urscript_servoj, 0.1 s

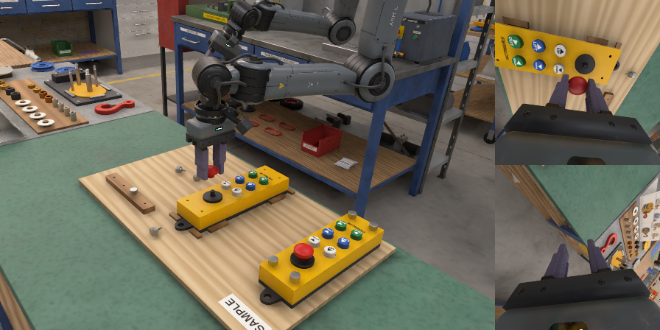R joints 1 15 -21 109 -27 -69 121, 488 -117 184, 52 15 -84, 77 35 53, 38. L joints -2 -2 26 101 -3 -98 -65, 384 403 113, 1 0 -100, 67 74 0, 34. Torso joints 651. Base. Camera 239 1216 565, 7 -88 -47, -99 -10 5
servoj([0.0153, 0.2610, -0.3708, 1.8999, -0.4671, -1.2098, 2.1103]) # right
rq_move(152) # right
servoj([-0.0359, -0.0344, 0.4563, 1.7543, -0.0576, -1.7022, -1.1328]) # left
rq_move(162) # left
set_torso([0.651])
set_base([0.000, 0.000, 0.0000])

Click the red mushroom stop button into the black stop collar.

servoj([0.0152, 0.2616, -0.3700, 1.9005, -0.4675, -1.2107, 2.1102]) # right
servoj([-0.0320, -0.0326, 0.5219, 1.7364, -0.0736, -1.6883, -1.1818]) # left
rq_move(189) # left
set_base([0.000, 0.000, 0.0003])
